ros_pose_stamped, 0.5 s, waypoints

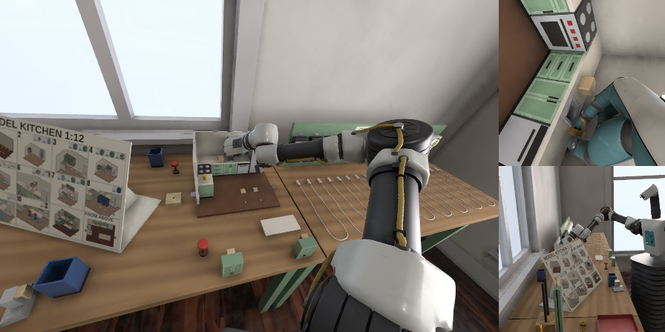R 577 -477 104, 46 -51 -73, 66 74 -9, 4, tips 15 34 124, 15 61 125, 6 45 65, -10 42 57, -22 41 52. Base. Head -45 30. Camera 146 -69 503, 51 -61 -61, -70 -71 13
pose: {position: {x: 0.5772, y: -0.4768, z: 0.1042}, orientation: {x: 0.316, y: 0.874, z: -0.171, w: 0.328}}
gripper: {position: 0.0042}
thumb: {thumb_x: 0.0154, thumb_y: 0.0337, thumb_z: 0.1241}
index: {index_x: 0.0155, index_y: 0.0609, index_z: 0.1254}
middle: {middle_x: 0.0061, middle_y: 0.0450, middle_z: 0.0648}
ring: {ring_x: -0.0097, ring_y: 0.0424, ring_z: 0.0570}
little: {little_x: -0.0218, little_y: 0.0411, little_z: 0.0518}
base: {forward: 0.0000, left: 0.0000, turn_left: 0.000}
head: {pan: -0.787, tilt: 0.523}

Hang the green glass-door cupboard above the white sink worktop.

pose: {position: {x: 0.5776, y: -0.4773, z: 0.1143}, orientation: {x: 0.312, y: 0.875, z: -0.171, w: 0.329}}
gripper: {position: 0.0056}
thumb: {thumb_x: 0.0153, thumb_y: 0.0315, thumb_z: 0.1241}
index: {index_x: 0.0151, index_y: 0.0619, index_z: 0.1254}
middle: {middle_x: 0.0061, middle_y: 0.0439, middle_z: 0.0703}
ring: {ring_x: -0.0097, ring_y: 0.0413, ring_z: 0.0624}
little: {little_x: -0.0210, little_y: 0.0388, little_z: 0.0574}
base: {forward: -0.0002, left: 0.0000, turn_left: -0.001}
head: {pan: -0.772, tilt: 0.526}
